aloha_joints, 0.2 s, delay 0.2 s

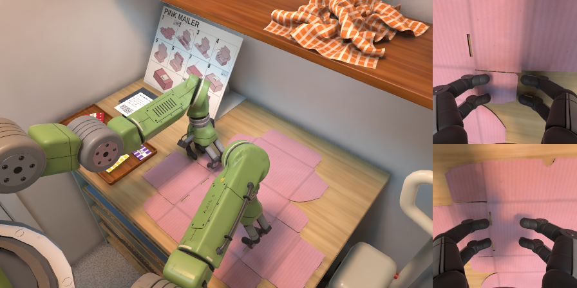R joints -16 -13 69 44 136 124 62, 495 -76 845, 0 0 -100, -1 100 0, 46, tips 18 -31 131, 18 31 131, -18 31 131, -18 -31 131. L joints 1 35 13 43 152 111 54, 633 171 801, -1 -14 -99, -1 99 -14, 46, tips 18 31 130, 18 -31 130, -18 -31 130, -18 31 130. Torso joints 721. Base. Camera 146 -325 1580, 51 48 -71, 68 -73 0
[0.016, 0.614, 0.224, 0.745, 2.657, 1.935, 0.936, 0.37, 0.018, 0.031, 0.130, 0.018, -0.031, 0.130, -0.018, -0.031, 0.130, -0.018, 0.031, 0.130, -0.286, -0.222, 1.208, 0.759, 2.382, 2.170, 1.090, 0.36, 0.018, -0.031, 0.131, 0.018, 0.031, 0.131, -0.018, 0.031, 0.131, -0.018, -0.031, 0.131, 0.721, 0.000, 0.000, 0.000]

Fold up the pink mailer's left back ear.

[-0.024, 0.613, 0.214, 0.750, 2.670, 1.912, 0.988, 0.37, 0.018, 0.031, 0.130, 0.018, -0.031, 0.130, -0.018, -0.031, 0.130, -0.018, 0.031, 0.130, -0.281, -0.203, 1.128, 0.769, 2.429, 2.090, 1.132, 0.36, 0.018, -0.031, 0.131, 0.018, 0.031, 0.131, -0.018, 0.031, 0.131, -0.018, -0.031, 0.131, 0.721, 0.000, 0.000, 0.000]
